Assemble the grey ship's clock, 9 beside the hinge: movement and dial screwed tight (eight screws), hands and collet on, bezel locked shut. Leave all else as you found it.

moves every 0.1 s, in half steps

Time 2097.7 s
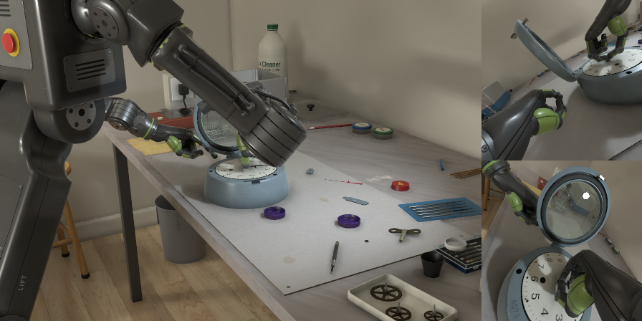C519 R499626587495600502511499599000t518538606i519550607m507544568r490541561l478540555e511576487 L463636621537593491412531463000t533422594i529390622m505460564r490462559l478463554e353574627

hold
R498500499
hold
hold
hold
hold
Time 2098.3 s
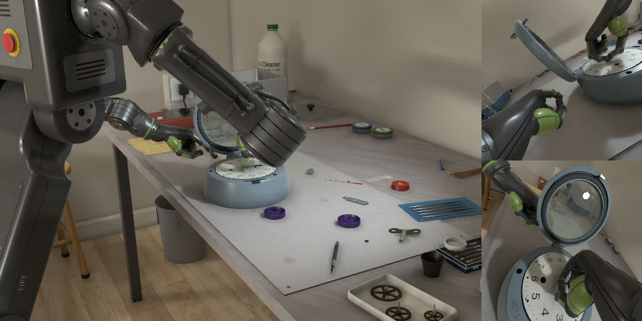C519 R499626587495600502511499599000t518538606i519550607m507544568r490541561l478540555e511576487 L463636621537593491412531463000t533422594i529390622m505460564r490462559l478463554e353574627

hold
R498500499
Ri500500499m500500501r500500501l501500501
Rt500501500i499503501m500500502r500500502l500500502
R498500499t500500501i499505501m499501504
R498502499r500500502l500500502
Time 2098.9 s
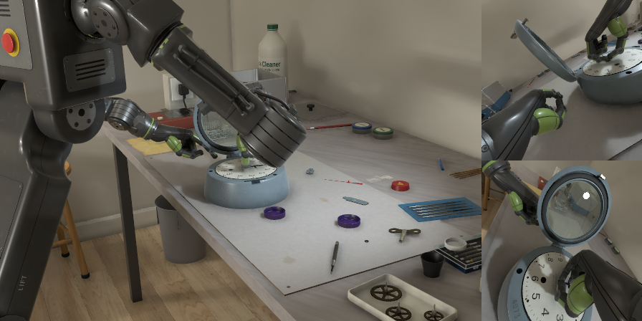C519 R499626587495600502511499599000t518539606i519553607m506544570r490541562l478540557e511576487 L463636621537593491412531463000t533422594i529390622m505460564r490462559l478463554e353574627

Ri499504501m500500502r500500502
Rt500499501m500500502r500500502l500500502
Ri500503502r500500502
R498500499i500501501m500499501
Rt500498501m500499501r500499501l501500501
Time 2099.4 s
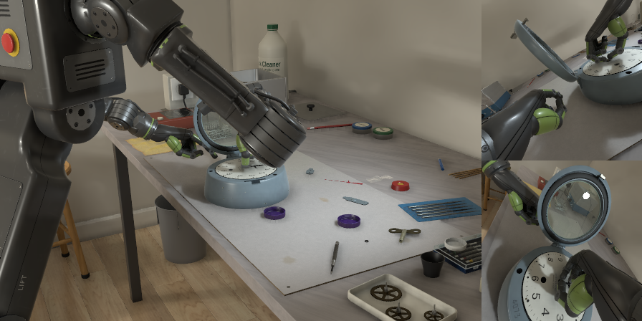C519 R499626587495600502511499599000t518539606i519556608m506544573r490541565l478539559e511576487 L463636621537593491412531463000t533422594i529390622m505460564r490462559l478463554e353574627

Rr500499501
hold
hold
Rt500498502i499501501
hold
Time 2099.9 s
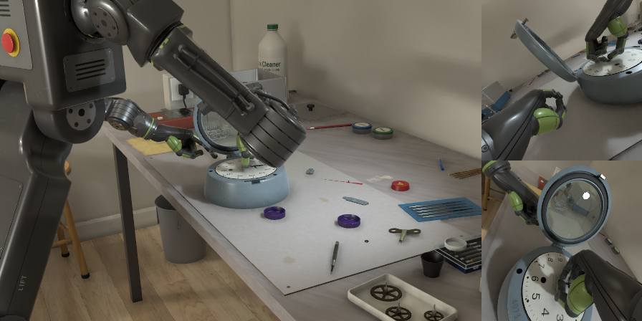C519 R499626587495600502511499599000t518538606i519556608m506544574r490540566l479539560e511576487 L463636621537593491412531463000t533422594i529390622m505460564r490462559l478463554e353574627

hold
hold
hold
hold
R498504499
hold
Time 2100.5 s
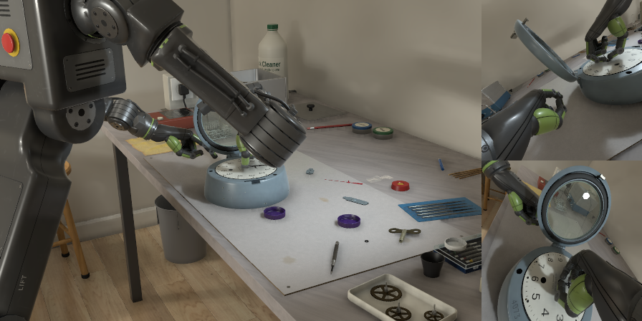C519 R499626587495600502511499599000t518538606i518556608m506544574r490540566l479539560e511576487 L463636621537593491412531463000t533422594i529390622m505460564r490462559l478463554e353574627

R499506497
Rt499498502i500500499
R498506499
Rt499497502
hold
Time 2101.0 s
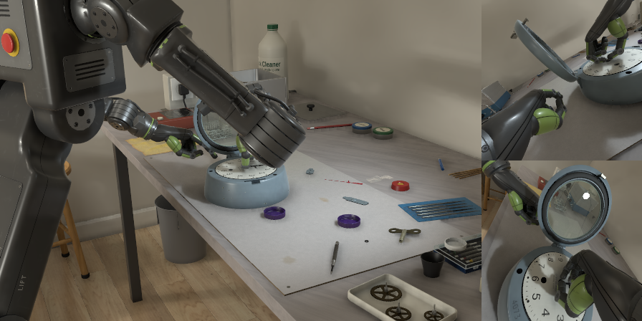C519 R499627587495600502511499599000t517538606i519556608m506544574r490540566l479539560e511577487 L463636621537593491412531463000t533422594i529390622m505460564r490462559l478463554e353574627

R499506497
Rt500498503
hold
R498498499500500500500
R498500499
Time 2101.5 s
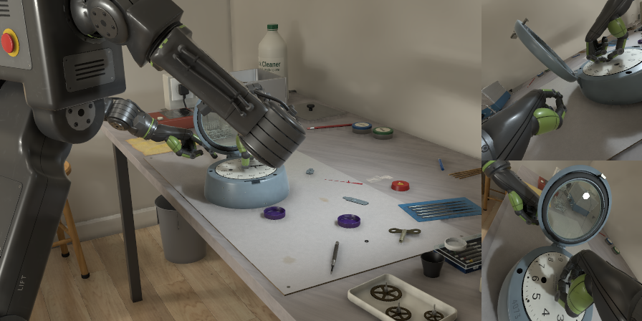C519 R499627587495600502511498599000t517538606i519556608m506544574r490540566l479539560e511577487 L463636621537593491412531463000t533422594i529390622m505460564r490462559l478463554e353574627

Rt500497503
hold
R498500499
R500498500
R500496500
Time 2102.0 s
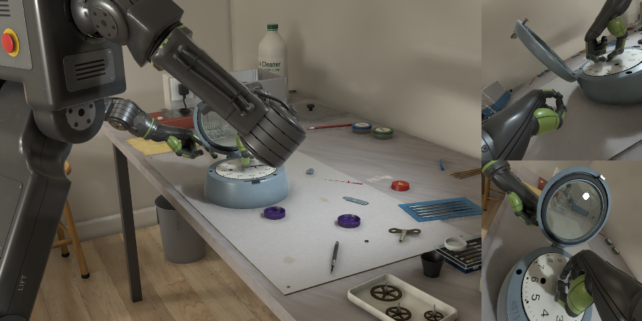C519 R499626588495600502511498599000t517537608i519556608m506544574r490540566l479539560e511576487 L463636621537593491412531463000t533422594i529390622m505460564r490462559l478463554e353574627

R498494499t500498501
R499494497
Rt500500499
R498496499t500502498
hold
hold
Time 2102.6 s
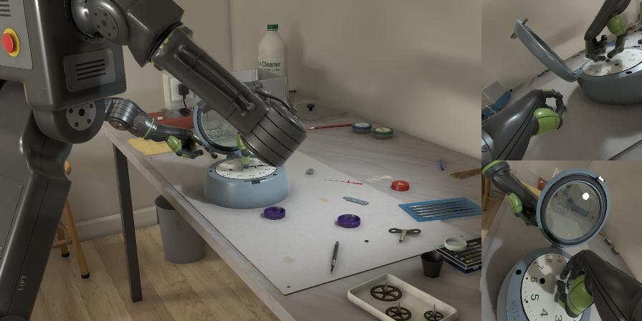C519 R499625588495600502511499599000t517537607i519556608m506544574r490540566l479539560e511576487 L463636621537593491412531463000t533422594i529390622m505460564r490462559l478463554e353574627

hold
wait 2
R498488499502500501500t500495500i499505500
R503480495503500502500
R522478474505502503500
R541482450
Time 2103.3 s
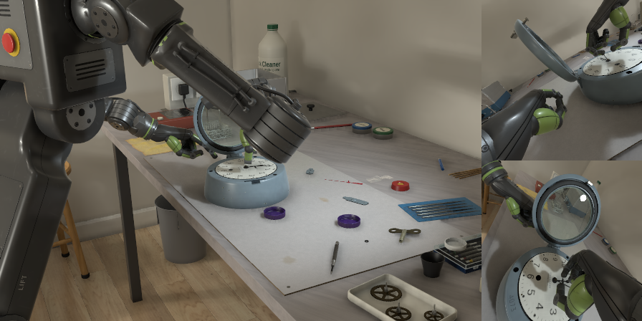C519 R503622584493600505512496599005t517533607i518561608m506544574r490540566l479539560e512574484 L463636621537593491412531463000t533422594i529390622m505460564r490462559l478463554e353574627

R554488433502504501500
R559492429
R562496426499504502500
R564496425499504502500
R563498427500504500500
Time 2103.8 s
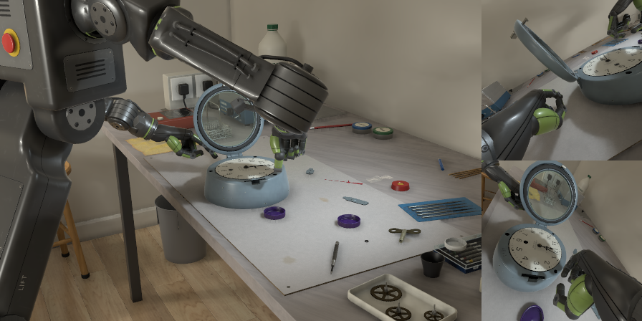C519 R519621564492600505515496599005t517533607i518561608m506544574r490540566l479539560e517556466 L463636621537593491412531463000t533422594i529390622m505460564r490462559l478463554e353574627

R562500428
R560508427500502500500
R559516426
R560520427
R559520429
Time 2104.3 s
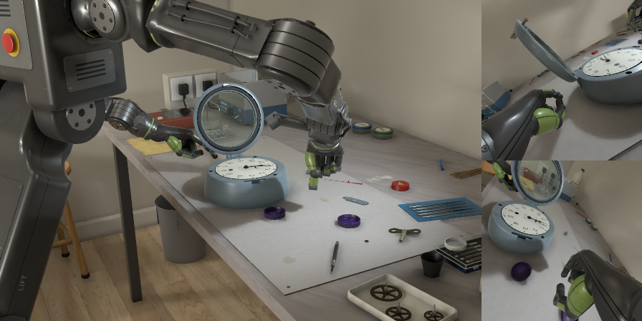C519 R536625545492600505517496599005t517533607i518561608m506544574r490540566l479539560e518540457 L463636621537593491412531463000t533422594i529390622m505460564r490462559l478463554e353574627

R560520427
R560520427
R558520428
R557518430
R558518428
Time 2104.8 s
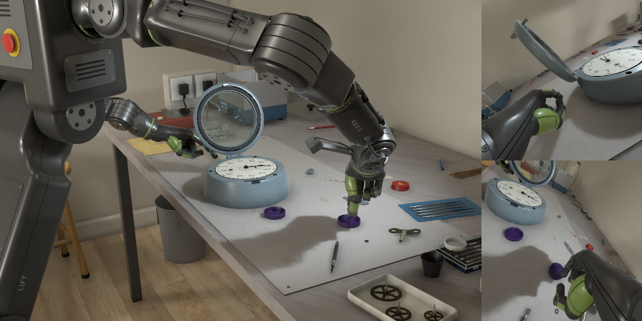C519 R553631525492600505516496599005t517533607i518561608m506544574r490540566l479539560e516538454 L464636621537593491412531463000t533422594i529390622m505460564r490462559l478463554e353574627

R554518433
R542524448
R523528469
R509526487
R501522496
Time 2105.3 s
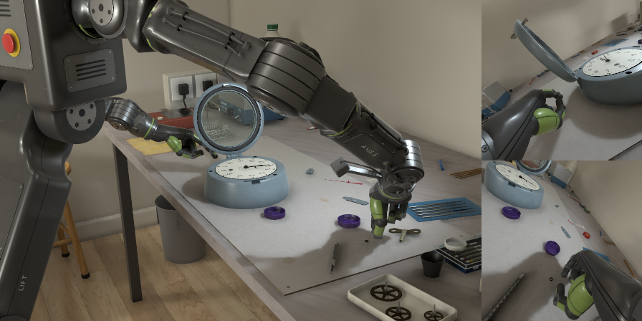C519 R562638515492600506516496599005t517533607i518561608m506544574r490540566l479539560e514547455 L464636621537593491412531463000t533422594i529390622m505460564r490462559l478463554e353574627

R497510501
hold
R497498501
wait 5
R497496501
hold
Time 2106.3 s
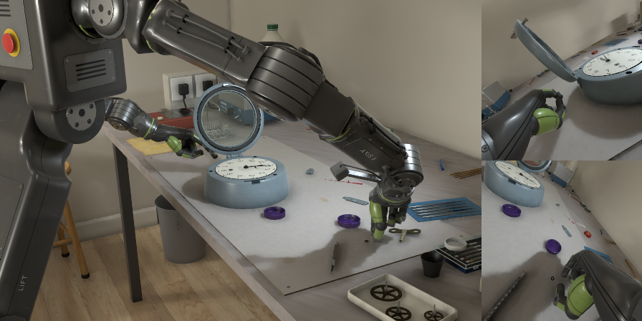C519 R562639515492600505516496599005t517533607i518561608m506544574r490540566l479539560e514548455 L463636621537593491412531463000t533422594i529390622m505460564r490462559l478463554e353574627

R497496501
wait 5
R492500502
R487504506
R484508506
R482508505
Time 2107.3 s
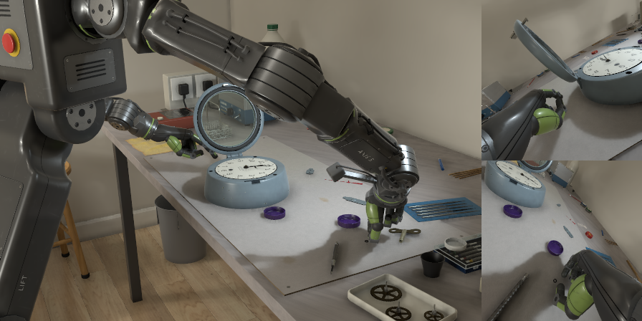C519 R560640516492600505516496599005t517533607i518561608m506544574r490540566l479539560e513549455 L463636621537593491412531463000t533422594i529390622m505460564r490462559l478463554e353574627

R485508504
R491506503
hold
R497498501
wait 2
R498498499
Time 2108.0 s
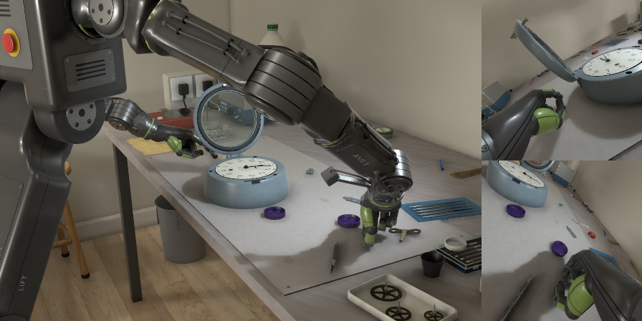C519 R558642517492600505516496599005t517533607i518561608m506544574r490540566l479539560e513550455 L463636621537593491412531463000t533422594i529390622m505460564r490462559l478463554e353574627

R498500499
hold
R497500501
hold
R497500498
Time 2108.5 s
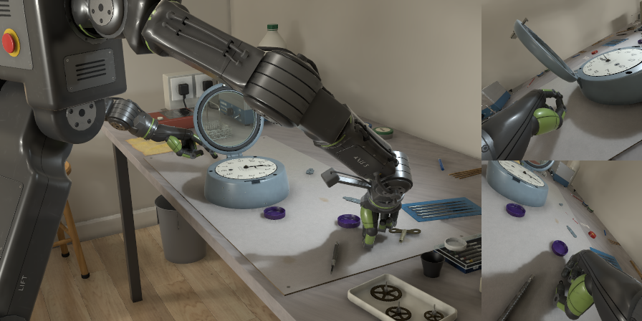C519 R558643517492600505516496599005t517533607i518561608m506544574r490540566l479539560e513550455 L463636621537593491412531463000t533422594i529390622m505460564r490462559l478463554e353574627

R497500498
R497502501
R497502501
R498496499
hold
R497498501
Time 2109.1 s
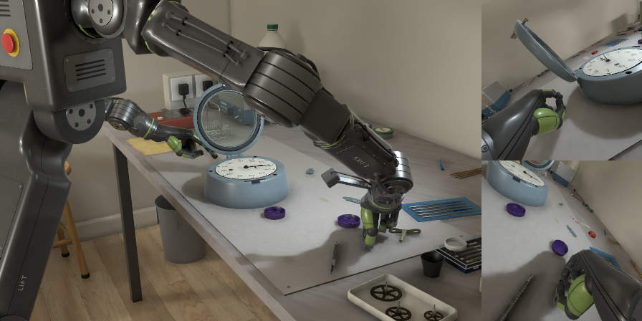C519 R558643517492600505516496599005t517533607i518561608m506544574r490540566l479539560e513551455 L464636621537593491412531463000t533422594i529390622m505460564r490462559l478463554e353574627

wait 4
R497500501
R497502501t501500500
hold
R496502499
hold
hold
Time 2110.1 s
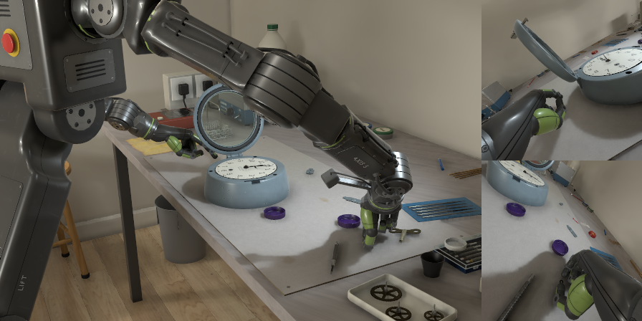C519 R558643517492600505516496599005t517533606i518561608m506544574r490540566l479539560e513551456 L463636621537593491412531463000t533422594i529390622m505460564r490462559l478463554e353574627

R497498501498500499500
R496498499497500501500t501500501
R494498501
Rt500499501
hold
R498500499t500499501
R498502499
